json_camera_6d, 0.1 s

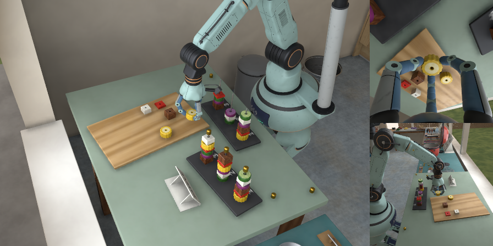R 27 -39 1455, -2 73 69, -57 56 -60, 38, tips 0 -26 146, 24 14 146, -24 14 146. Base. Camera 1054, 2 -73 -69
{"arm": {"position": [0.027, -0.039, 1.455], "rotation": [0.821, 0.403, -0.405, -0.571, 0.558, -0.602], "gripper": 0.038, "thumb": [0.000, -0.026, 0.146], "index": [0.024, 0.014, 0.146], "middle": [-0.024, 0.014, 0.146]}, "base": [0.000, 0.000, 0.000]}

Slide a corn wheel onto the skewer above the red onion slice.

{"arm": {"position": [0.065, -0.073, 1.434], "rotation": [0.821, 0.400, -0.407, -0.571, 0.562, -0.598], "gripper": 0.023, "thumb": [0.000, -0.017, 0.143], "index": [0.012, 0.006, 0.142], "middle": [-0.012, 0.007, 0.142]}, "base": [0.000, 0.000, 0.000]}
